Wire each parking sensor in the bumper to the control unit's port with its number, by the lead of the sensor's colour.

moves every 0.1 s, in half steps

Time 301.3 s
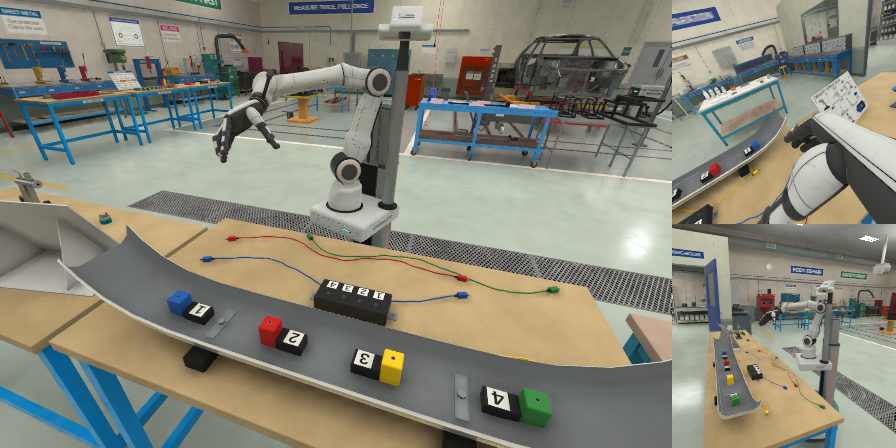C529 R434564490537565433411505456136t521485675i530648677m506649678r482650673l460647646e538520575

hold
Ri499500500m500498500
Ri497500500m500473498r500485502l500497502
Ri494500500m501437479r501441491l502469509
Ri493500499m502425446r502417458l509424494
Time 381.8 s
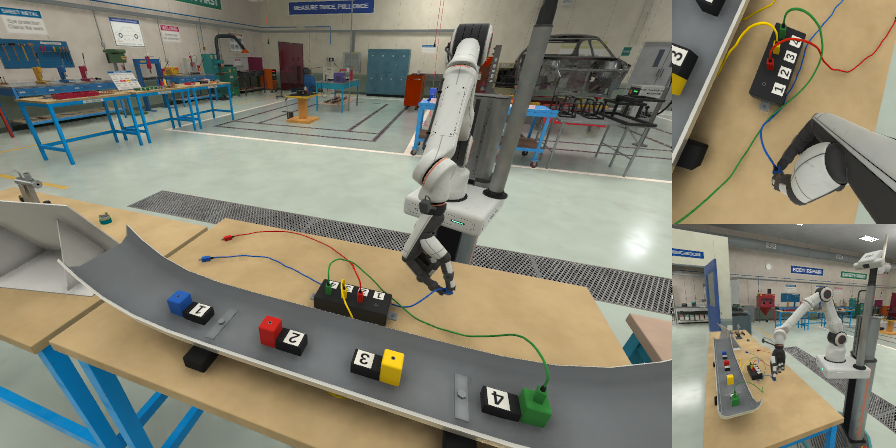C529 R571627402554569452438571533000t522553676i522582678m510564589r486561579l469559572e593491495

R476496493468496521500
R474494492468498524500
R472494495472500526500
R472494495473502528500
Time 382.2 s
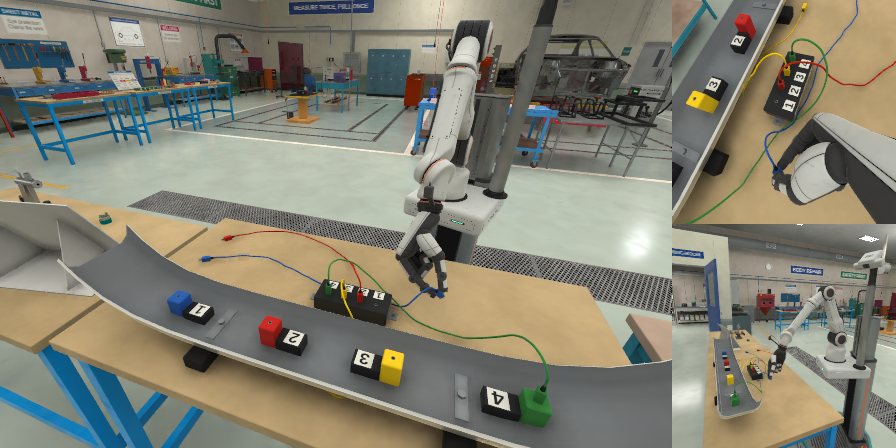C529 R565626399543565437425565516000t522553676i522582678m510564589r486561579l469559572e595489501

R473496496479502527500
R478496497485502521500
R482496497487502518500
R480498501489504519500
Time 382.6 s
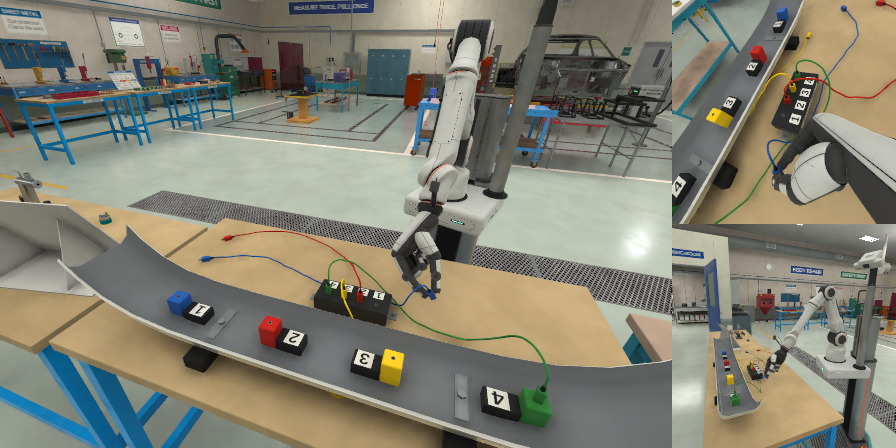C529 R560625397532563429416553509000t522553676i522582678m510564589r486561579l469559572e596488501

R474496499488506524500
R467494499488506531500
R461492500490508535500
R460492501493512534500
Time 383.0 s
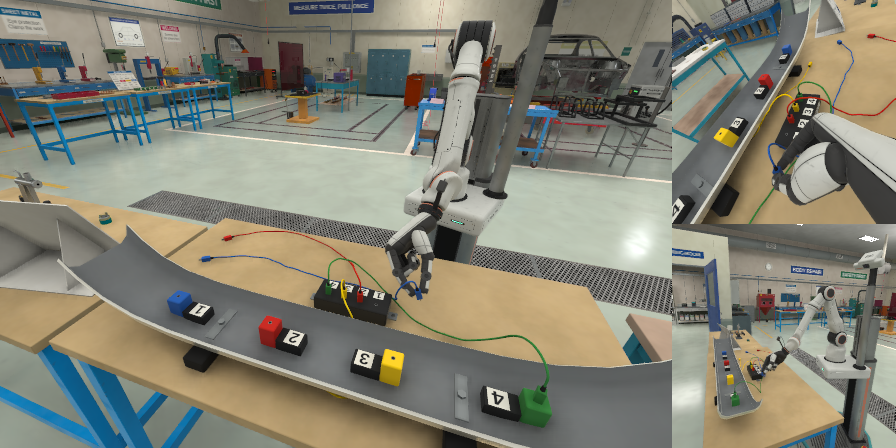C529 R551623396514563423406533510000t522553676i522582678m510564589r486561579l469559572e596489499

R459490503496516537500
R458488504500518534500
R456488513502522531500t502517494
R457486523505526528500
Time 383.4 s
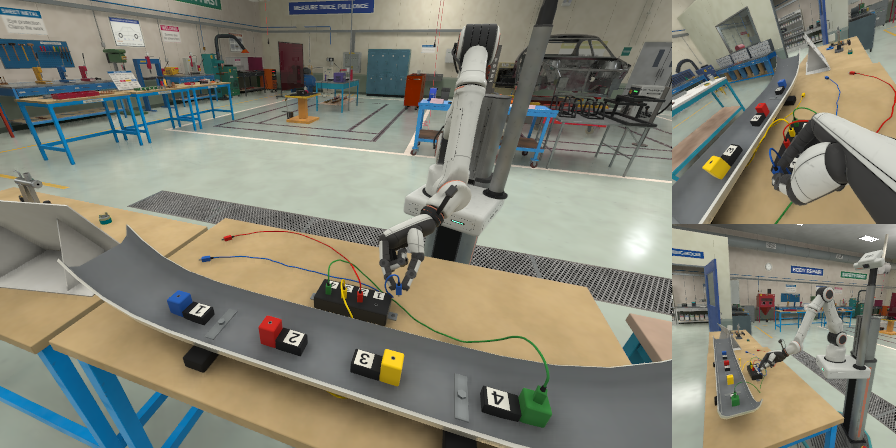C529 R540621399488563424403510523000t522553676i522582678m510564589r486561579l469559572e597491493

R461490534508532520500
R465494539510534514500
R473504528507530507500
R481514509504522501500
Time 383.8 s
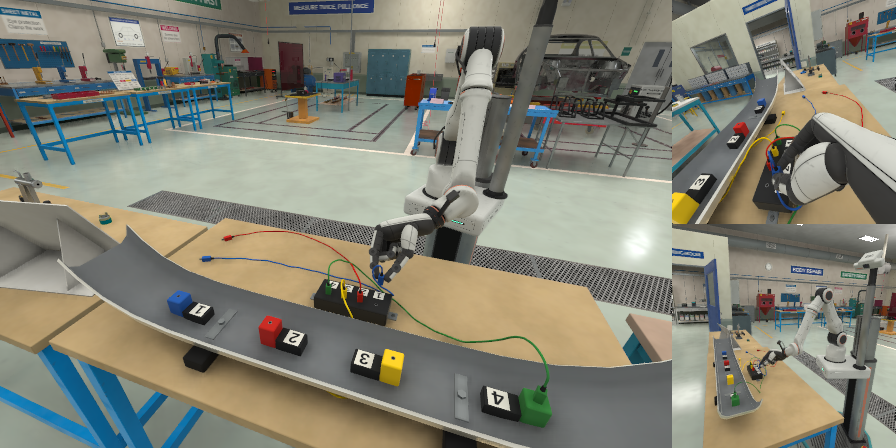C529 R532620405467566433410499543000t522553676i522582678m510564589r486561579l469559572e598493489

R491516499504514498500
R497508498t502515495i503483494
Rt501509497i502488496
Rt501506498i501491497
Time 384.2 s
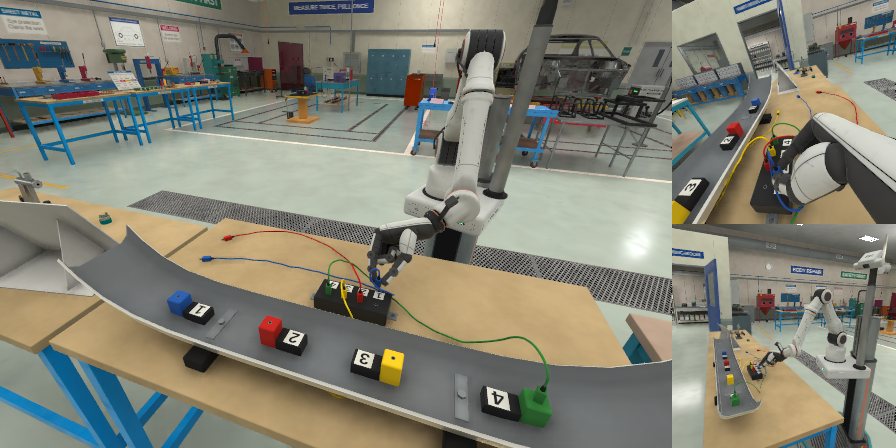C529 R531622405464567435412499547000t522552676i523582678m510564589r486561579l469559572e598495486

hold
Rt501508498i501492498
hold
hold
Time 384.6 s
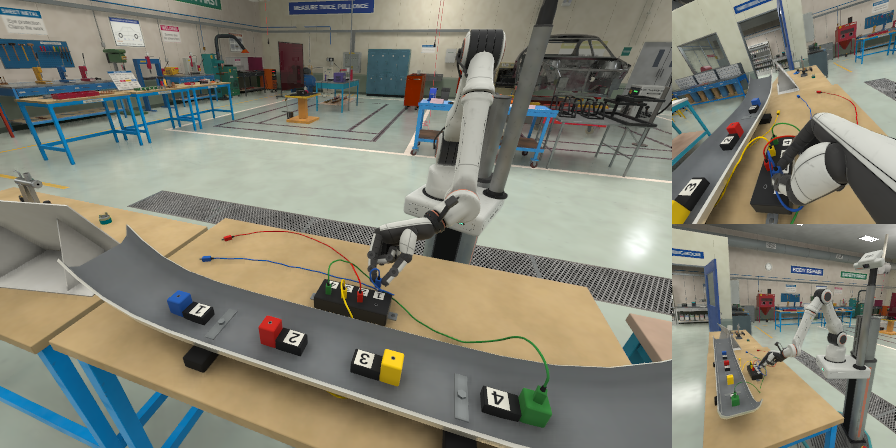C529 R531622405464567435412499547000t522552676i522582679m510564589r486561579l469559572e598495486

hold
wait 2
R496502478t501509498i502490497
R490506456497500500500t501509497i502489496
R490510456t501510497
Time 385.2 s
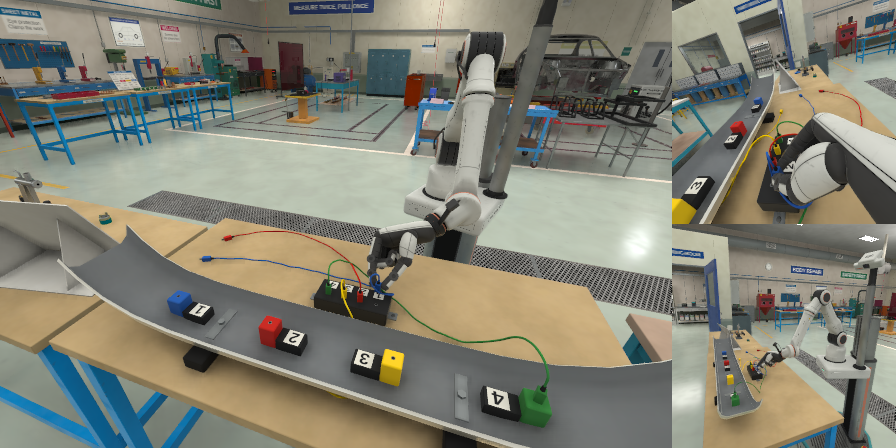C529 R530623400464567434412499547000t522552676i523582679m510564589r486561579l469559572e597497482

R494510471t501511497i501488496
R496508485t502514496i502486495
R498506496t501510497i501490497
Ri502490497
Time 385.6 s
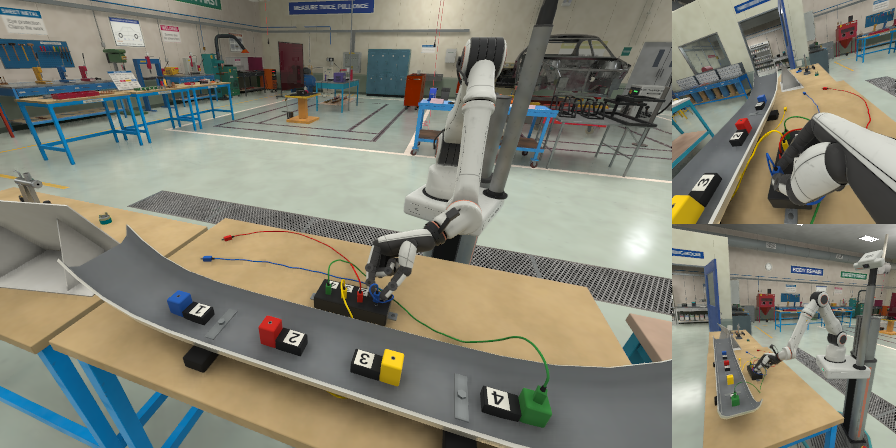C529 R529625395464566434412499547000t522552676i522582678m510564589r486561579l469559572e596500478

hold
R500498503
hold
hold
R500500503
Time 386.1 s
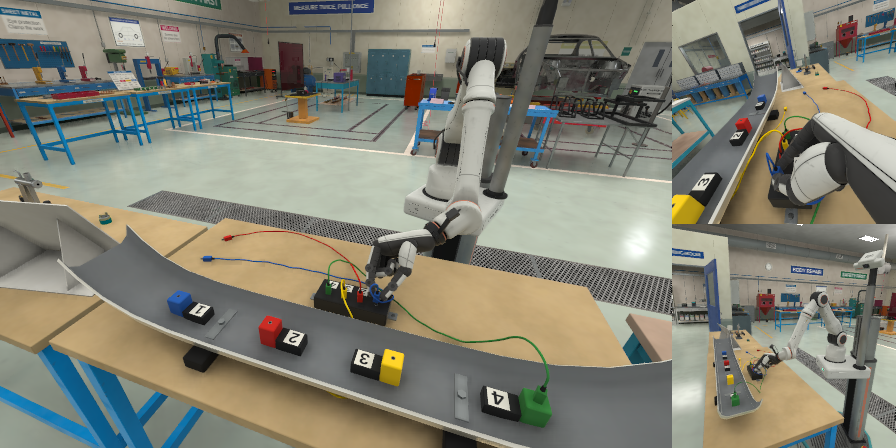C529 R529625395464566434412499547000t522552676i523582679m510564589r486561579l469559572e596500478

R502502504
R502504504
R500506503
R499510502
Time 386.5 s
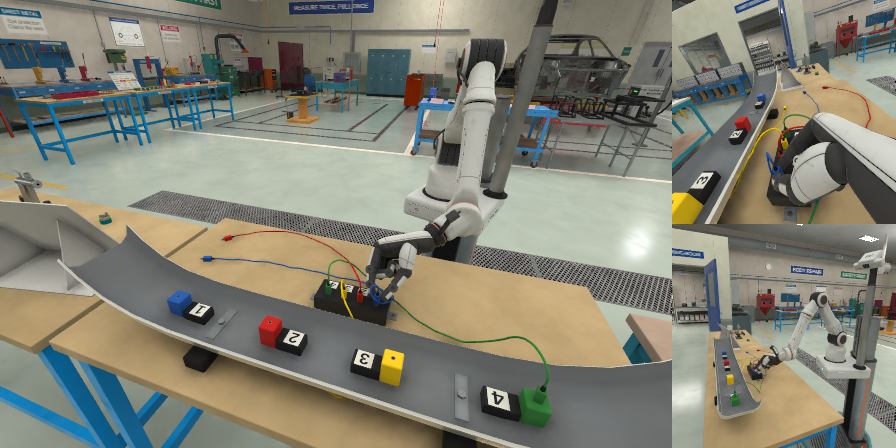C529 R529627395464566434412499547000t522552676i523582679m510564589r486561579l469559572e596501478

R500512503
R500514503t501512496i501487495
R500516503t501514496i502484495
R500518503t500516495i503481494
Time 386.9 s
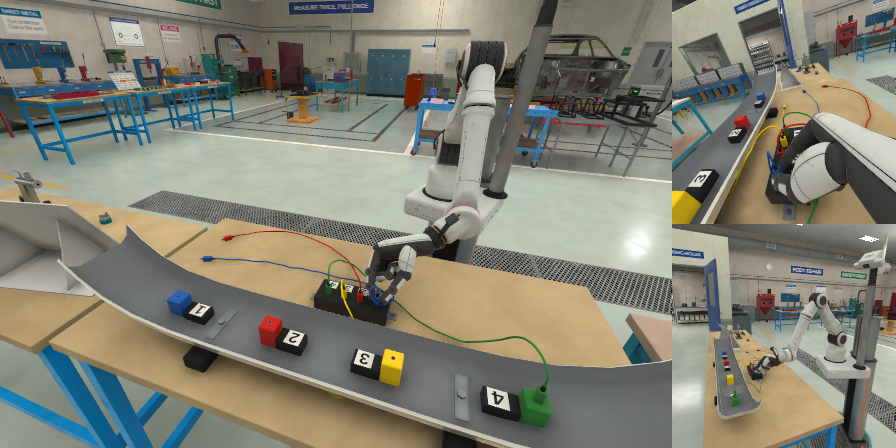C529 R529629395464566434412499547000t523553676i523582678m510564589r486561579l469559572e596502476

R503518502t501519494i504479493
R503522502t501521493i504477491
R502524501t500522492i503475490
R500522500i503475490
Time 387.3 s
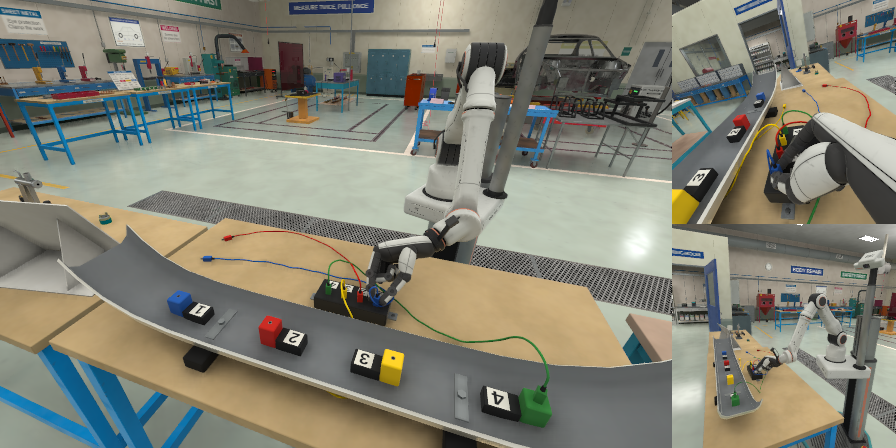C529 R529630395464565434412499547000t525554676i522582678m510564589r486561579l469559572e595503475

R502518501
R500506500
R497494500
R497492500
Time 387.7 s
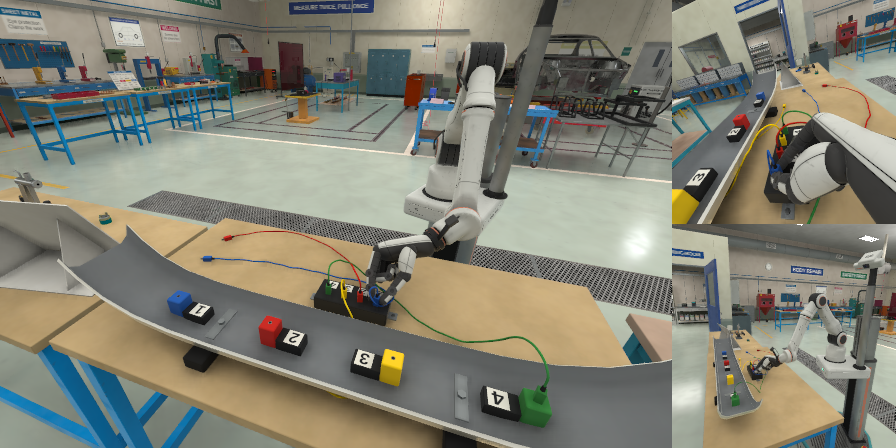C529 R529630395464566434412499547000t524553676i523582679m510564589r486561579l469559572e595502475

hold
Rt499519493i503477491
Rt500522492i504475490
Rt500521492
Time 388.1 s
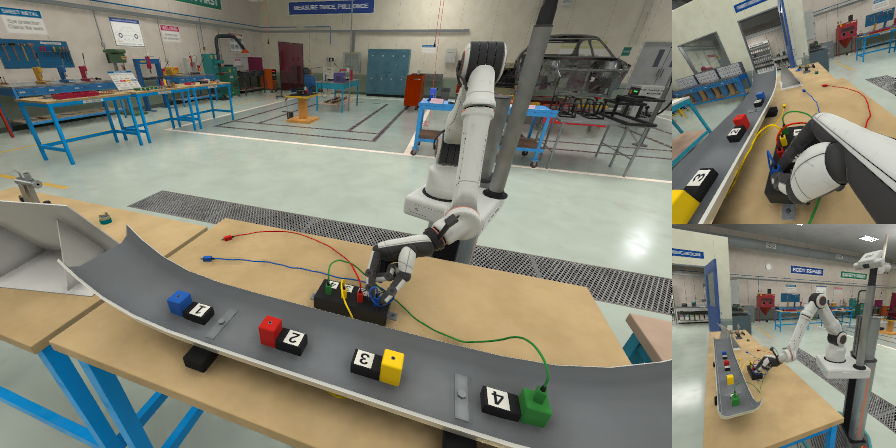C529 R529629395464566434412499547000t524553676i523582678m510564589r486561579l469559572e595502476

Rt500515495i503482494m499500503r500499502l501499502
R499498502t498503498i500494497m499498511r500498505l501498507
Rt498495500i499502499m500499509r500497511l501497510
Rt498495501i500503500m500499511r500498507l501498508
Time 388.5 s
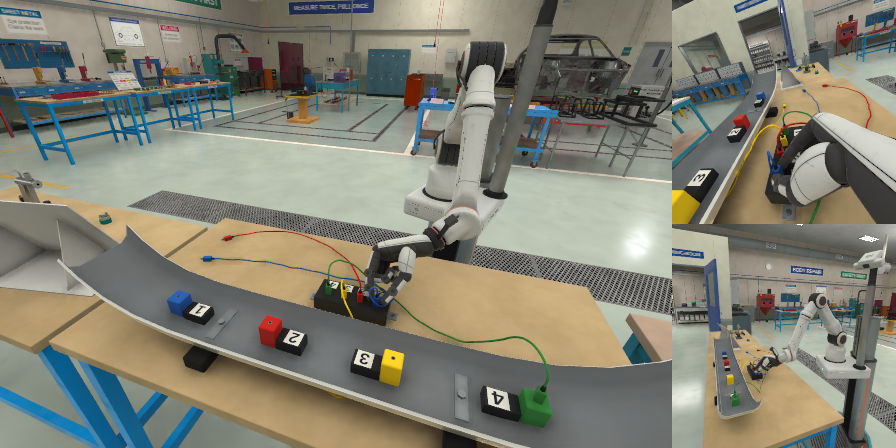C529 R529629395464566434412499547002t522550676i522584678m509562598r486558588l470556581e595502476

Rt498495501m500500507l501499506
Ri500502500m500499505r500500503
Rt499497501i499500500m500500502l500500502
Rt498498501r500500503
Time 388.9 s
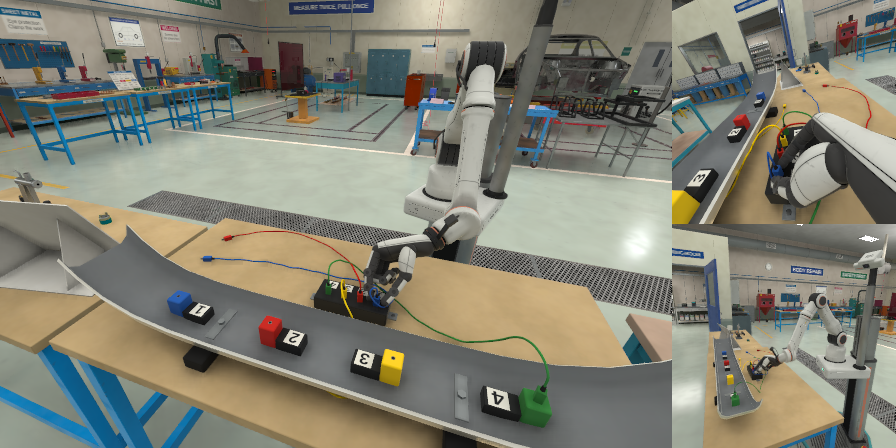C529 R529629395464566434412499547005t522547677i522586678m509561605r486558592l470556585e595502476

R497492500r500500502
R496484499t498498500
R496486499
Rt501501500
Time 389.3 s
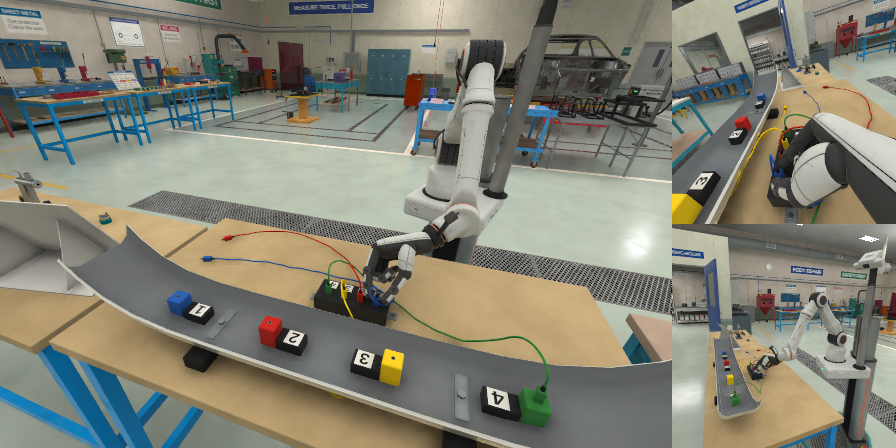C529 R528627395464566434412499547007t520546677i522586678m509561605r486557593l470556585e595501477

Rt501502500
hold
Rt500504500i500496500
Rt501507500i501494500
Ri501494500
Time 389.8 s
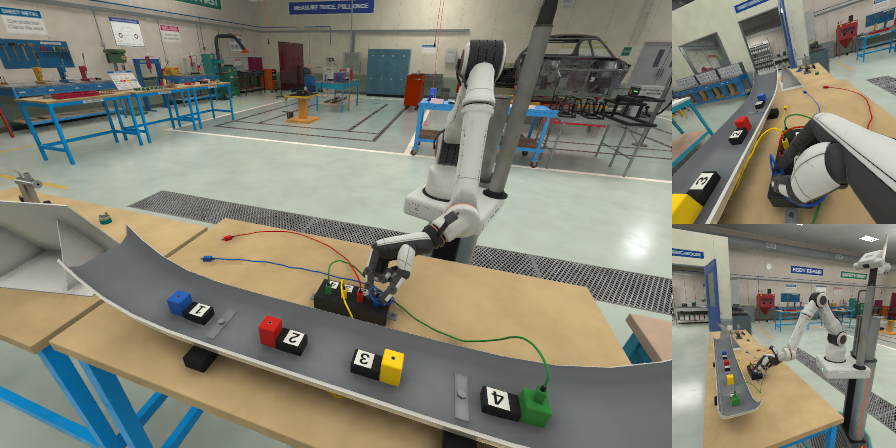C529 R528627395464566434412499547001t521550678i522582679m509561605r486557593l470556585e595501477

Rt500503499i500498499
Rt501511496i502489496m500500498r500500499l501500498
Rt502521493i503481493m500500495r500500496l501500496
Rt503527490i505475490
Rm500500495r500500496l501501496
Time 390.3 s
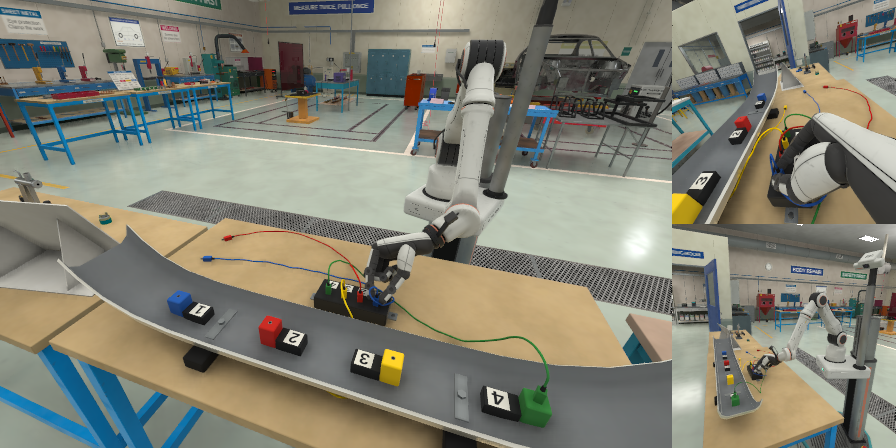C529 R528627395464566434412499547000t522552677i525581678m509561601r486557590l470556581e595501477

Ri504475490m500500495r500500496l501501496
Rm500500496r499500496
Rm500500496r499501496l500501497
Rm500500496r500501496l500501497
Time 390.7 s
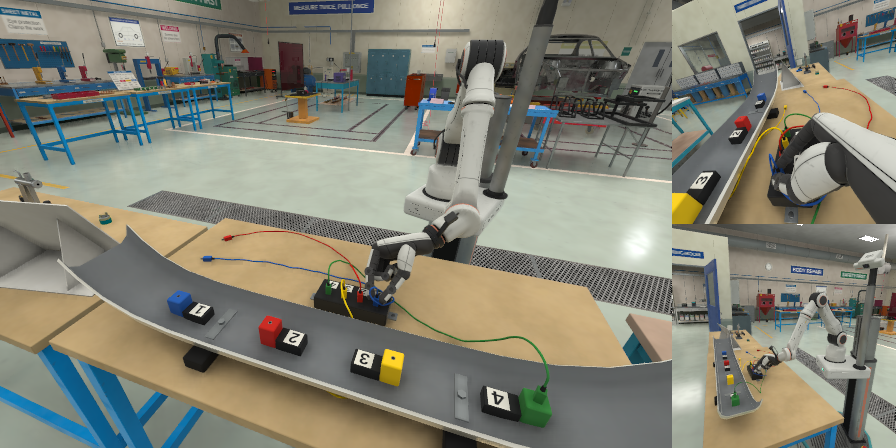C529 R529627395465566434412500547000t521552677i525581678m509562595r486558584l470557577e595501477

R500502503m500500496r500501496l500501497
R503506502m500501496r500501497l500501497
R503510502
R502512504m500502498r499502498l500501498
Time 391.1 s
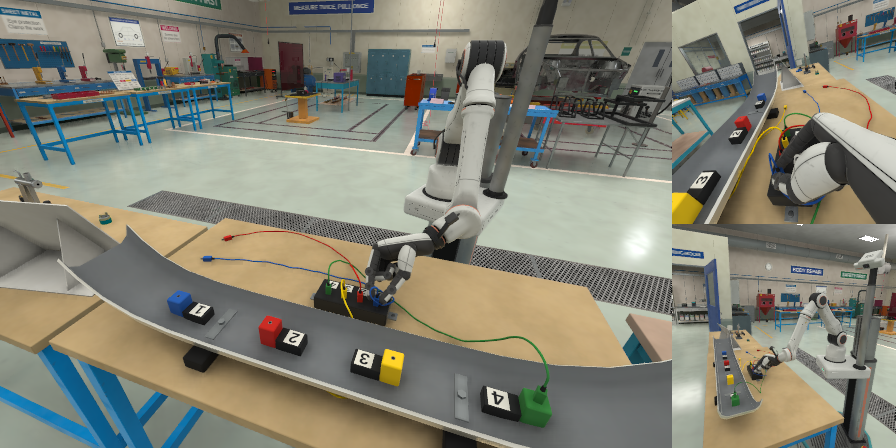C529 R529628395464566434412499547000t522553676i525581678m509563590r486559581l469559573e595502476

R502514504
R502518504
R500520503
R502522501
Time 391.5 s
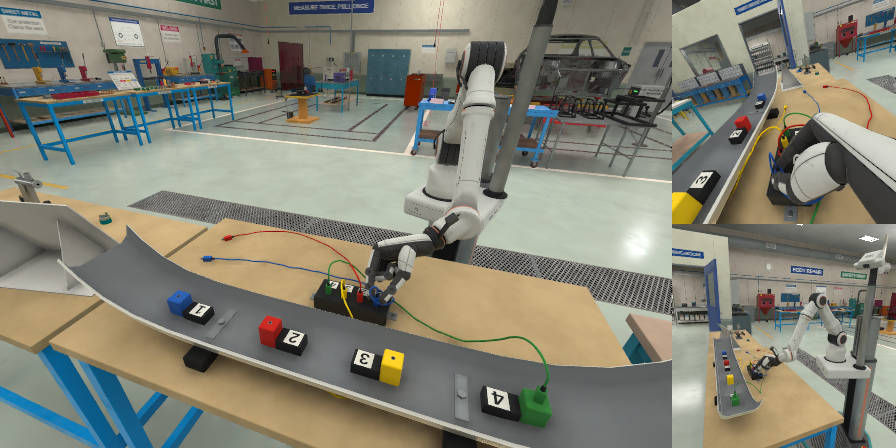C529 R529628395464565433412499547000t523553676i525581679m509564589r486560580l469559572e595502476

R503526502
R503528502
hold
R500520503
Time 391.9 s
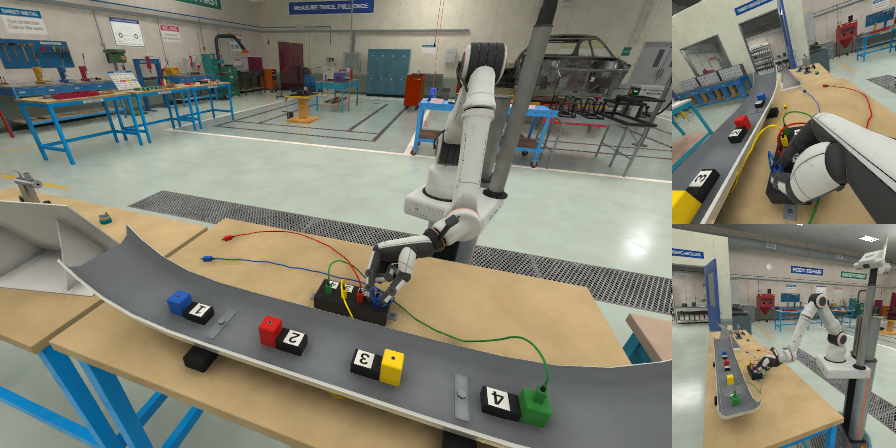C529 R529629395464565433412499547000t525554676i525582679m509564589r486560580l469559572e595503475

R499508502
R497496500
R497494500
hold
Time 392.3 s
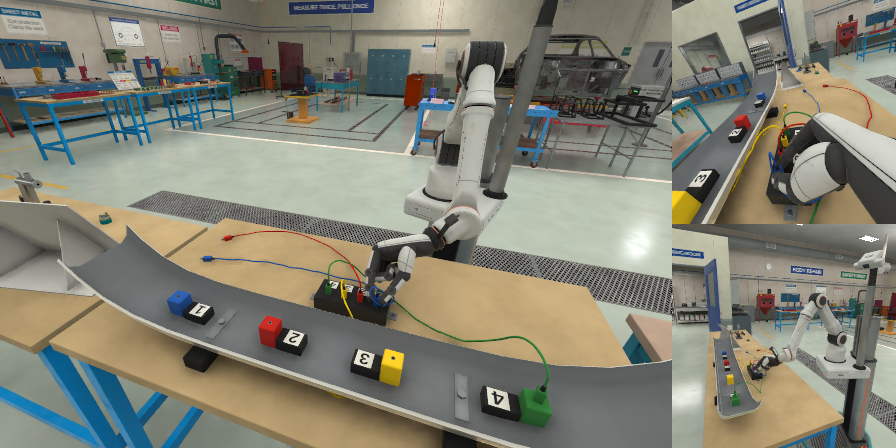C529 R529629395464566434412499547000t523553676i525582679m509564589r486560580l469559572e595502476

hold
hold
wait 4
R499496502
hold
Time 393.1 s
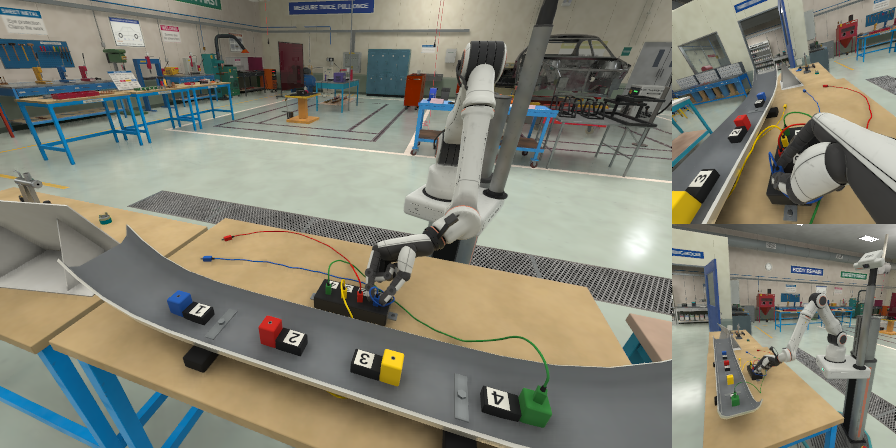C529 R529629395464566434412500547000t523553676i525582679m509564589r486560580l469559572e595502476

hold
R500498503t500522492i502476490m500500501r500501500l500500501
R500500503t500511496i501487495m500501505r500498503l501499502
Rt499498500i499499499m500498508r500498507l501498506
R501498508t499494501i499504500m499498512r500498512l501498507
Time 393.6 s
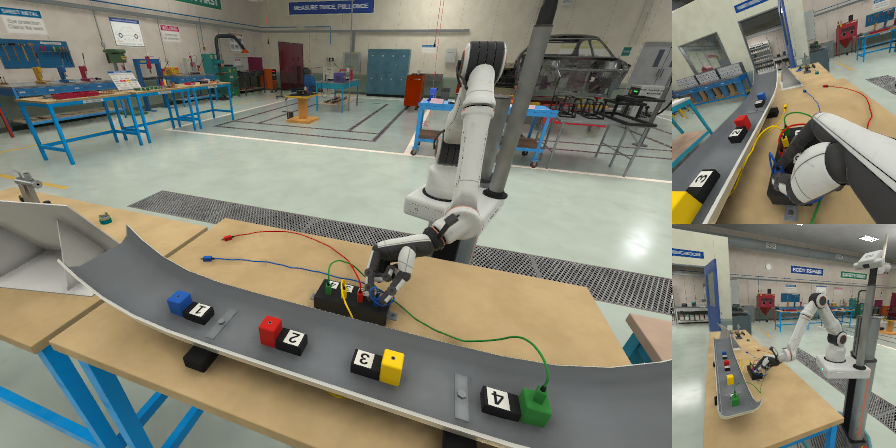C529 R529629395464566434412499547000t522552676i523583678m509564594r486558583l469558575e595502476

R509484521t499494501m499499509
R515468538t499495500i499503500m500500507r500499506
R501460554499494504500t500498500i500501500m500500503l500500502
R479466568500488507500t500501500m500500502r500500501l500500502
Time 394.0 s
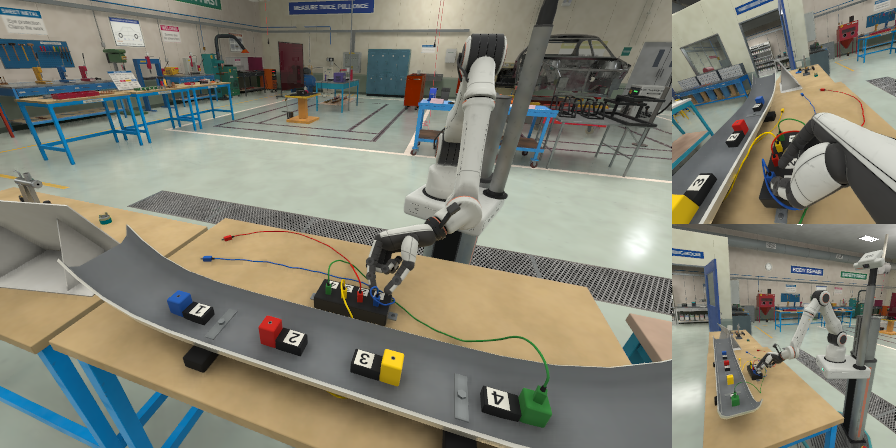C529 R530623402465566434411498546007t521546677i522587678m509562605r486557593l469557581e597497483

R458480566500484507500t500501500i500499500l500500502
R445492557500482507500l501500502
R439500545498484506500
R436502538498484506500l501499501
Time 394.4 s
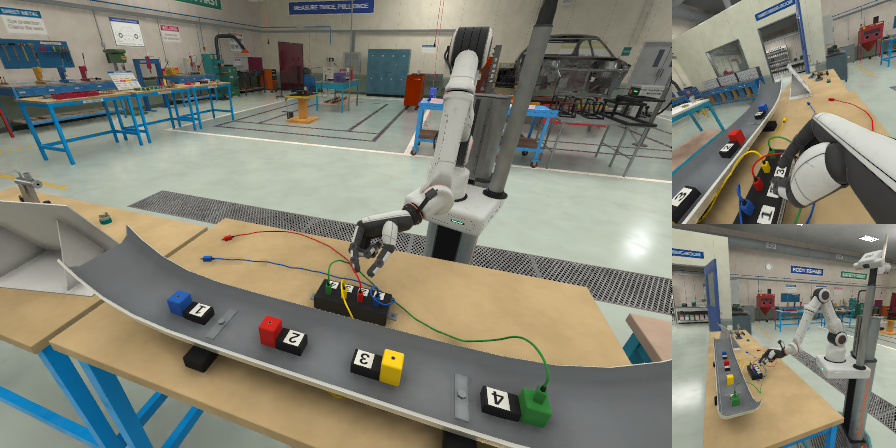C529 R519621413471564429406494533006t521547677i522586678m509562606r486557594l470557583e590493492

R435500533497484505500l500499501
R434500527495484504500
R432500523495484504500
R432500520493486503500
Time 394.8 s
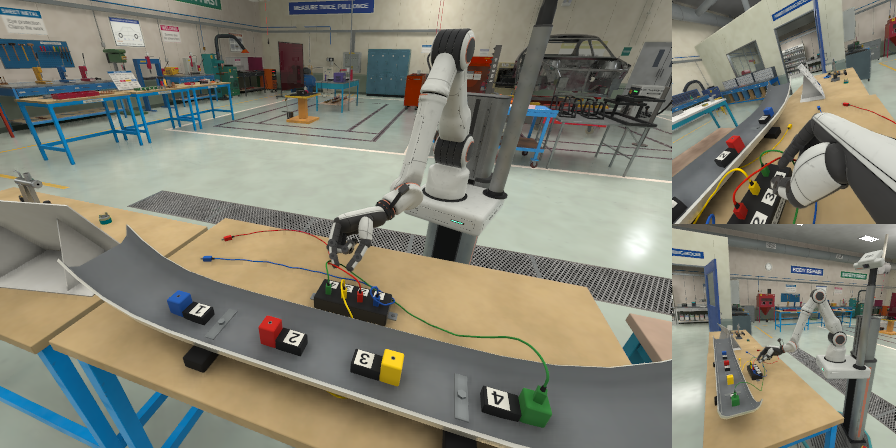C529 R506621418479561424402492521006t521547677i522585678m509562606r486557594l469556584e580495496

R430498519494484501500i500501500
R430500519494482501500
R428498518493482503500
R430500516494482501500i499502500
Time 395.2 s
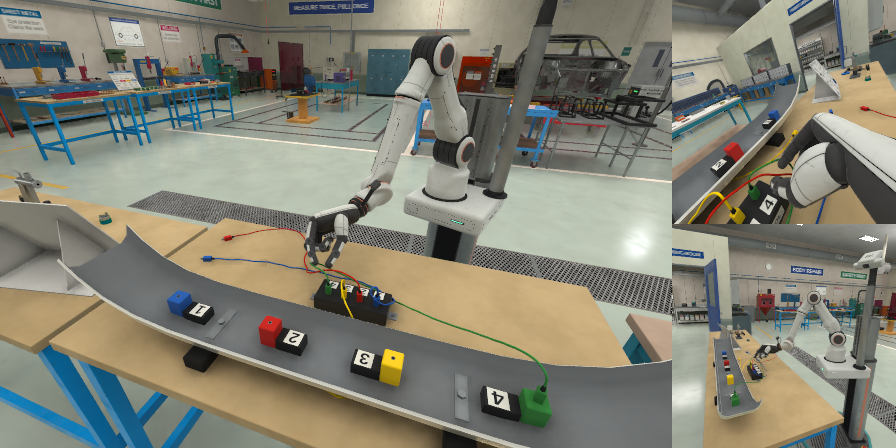C529 R491621421490558419401492507005t521547677i523585678m509562606r486557594l469556584e567499500

R429500514496480502500
R425498513496478502500
R420496512496476502500i498507502
R415494513497476505500i497513504
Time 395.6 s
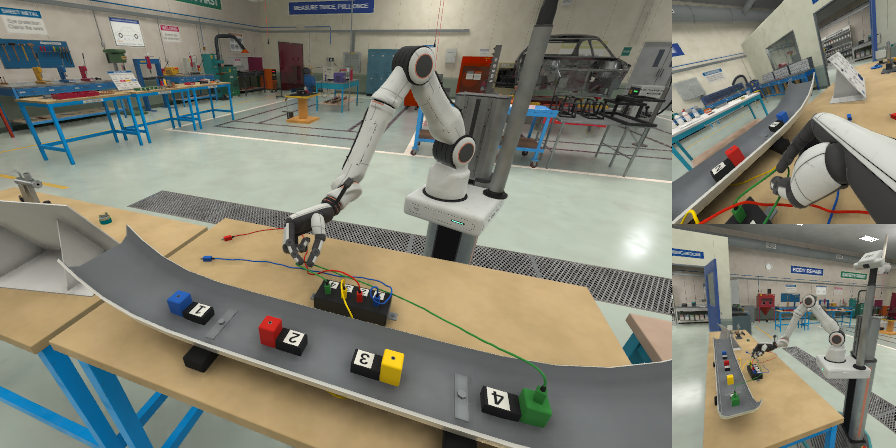C529 R478622421505555417401492488003t521547677i523579676m509562606r486557594l469556584e555506504

R418496513500474507500i498511503
R424496503503472510500i500501500
R425494499505470511500i501498499
R426494494509468511500
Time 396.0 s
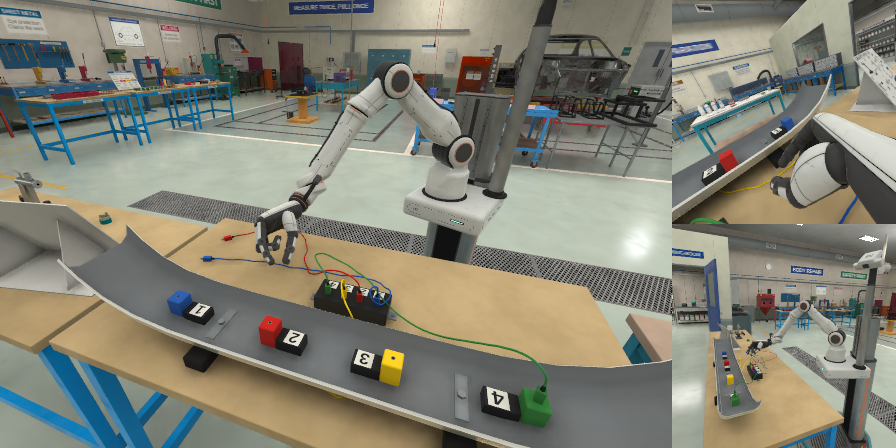C529 R461622423520557420407487467007t521547677i522587678m509562606r486557594l469556584e542516508

R430494492512470514500i500499500
R434492490513472516500
R438494488515474518500
R439494486517474517500
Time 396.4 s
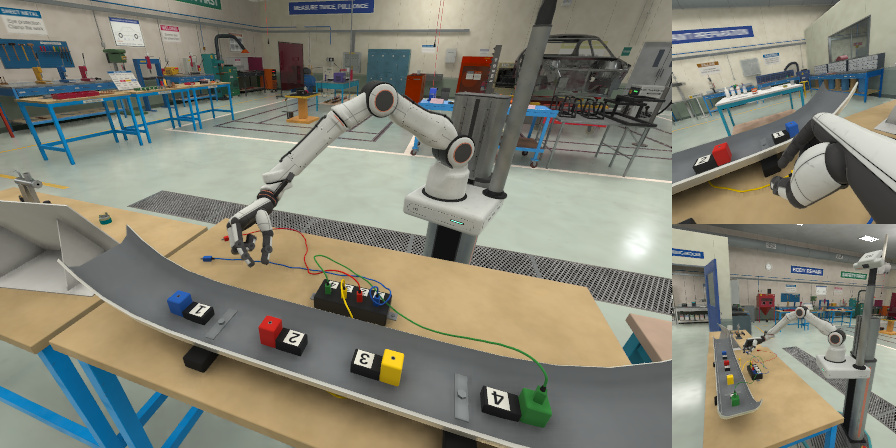C529 R447622421531567433419482444006t521547677i522586678m509562606r486557594l469556584e533530508

R443496484519476518500
R446498484519480521500
R452504481519482521500
R459508481519486518500
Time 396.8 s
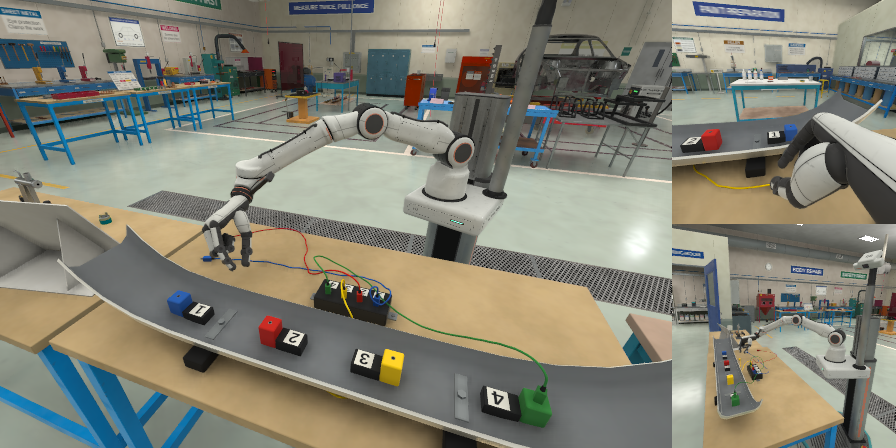C529 R435623419532581450433482428006t521547677i522586678m509562606r486557594l469556584e527547505

R477510484515490513500
R491508489509494509500
R496504495504498505500
R500502497
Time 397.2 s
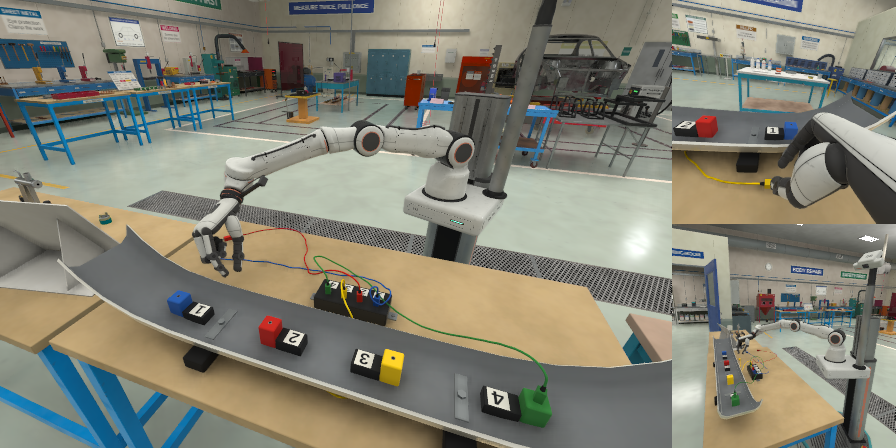C529 R431626417529587459439484423006t521547677i522586678m509562606r486557594l469556584e525558503

hold
hold
hold
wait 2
R506496499
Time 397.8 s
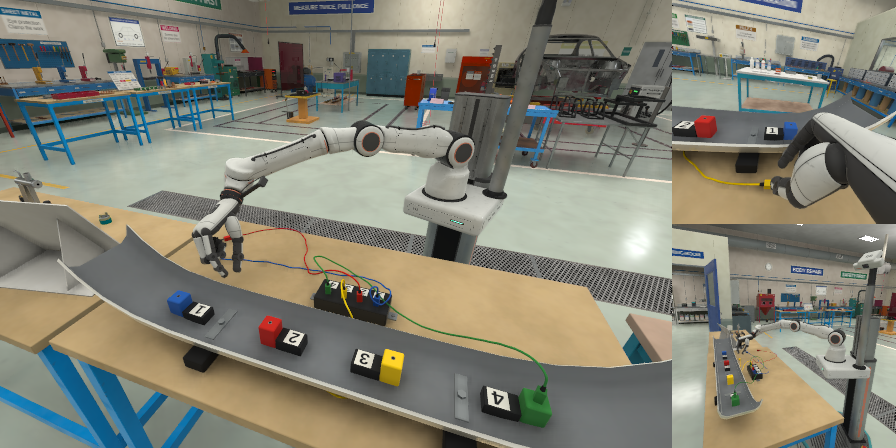C529 R431626416529586459438484423006t521547677i522586678m509562606r486557594l469556584e525558502

hold
hold
hold
R512524489497502498500
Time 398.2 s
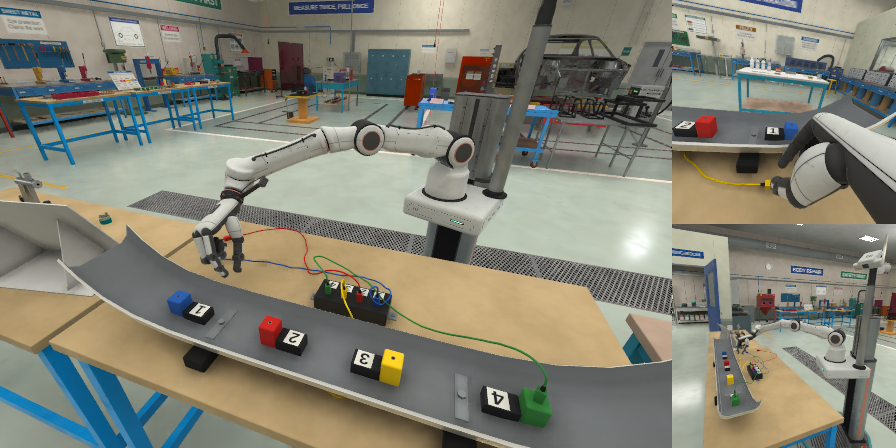C529 R431626416529586459438484423006t521547677i522586678m509562606r486557594l469556584e525557502

R521548478495504494500
R522556476496504495500
R514542483497504498500
R510526493498502499500
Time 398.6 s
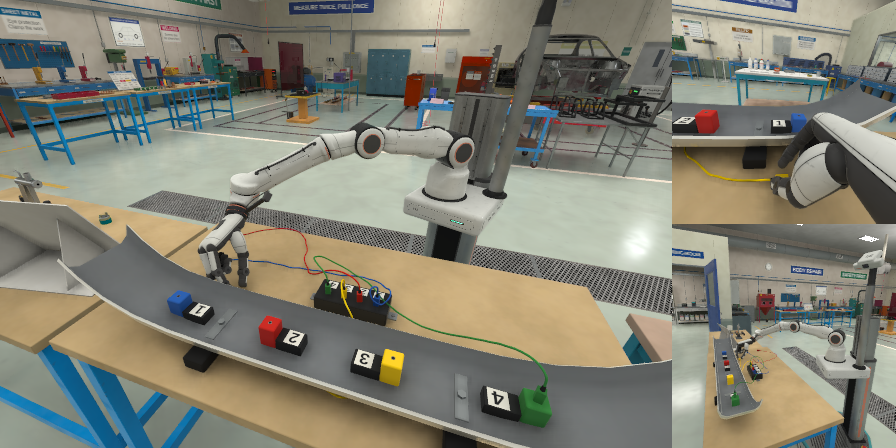C529 R435637412531584456436484425006t521547677i522586678m509562606r486557594l469556584e525559500

R506512499502500501500
R507502500510496514500
R510498503519494525500
R513496502522494531500
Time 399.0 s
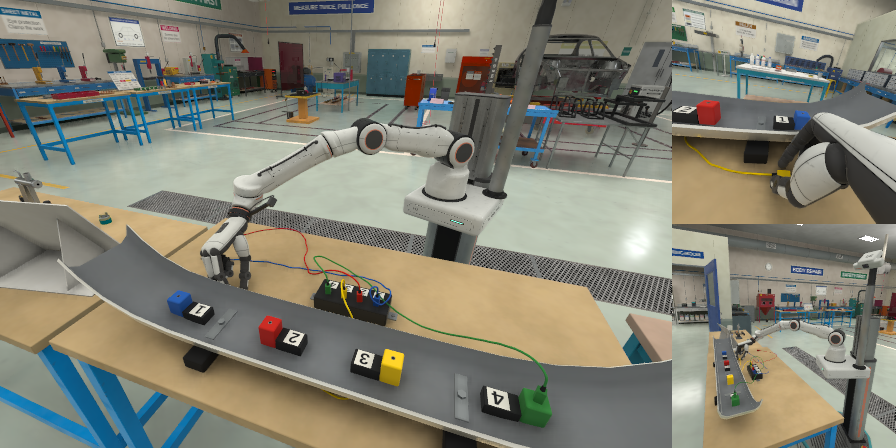C529 R435638412524589462439483423004t523548676i522586678m509562606r486557594l469556584e527553499

R513496502522494531500t498498500
R513498502524494532500t497498500
R513498502522494531500
R513498502522494531500t497497501
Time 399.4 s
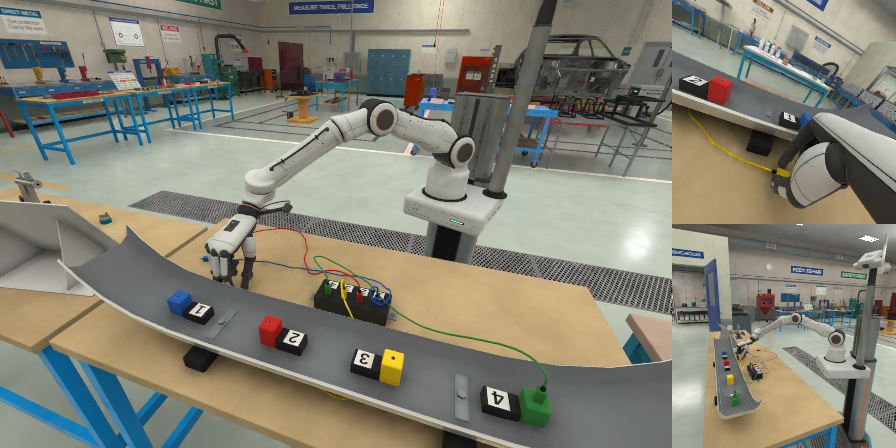C529 R437639413503597477447483417004t521549676i522586678m509562606r486557594l469556584e533538496

R513498502524494532500t498497501
R513500502524494532500t498496501
R515502503524494529500
R514502505524494529500
